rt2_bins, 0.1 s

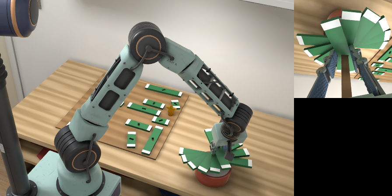R 385 -354 169, 41 15 -90, -51 85 -9, 33. Base. Camera -583 -447 1105, 73 29 -61, 39 -92 4

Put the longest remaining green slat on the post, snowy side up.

0 128 128 128 128 128 128 166 128 128 128
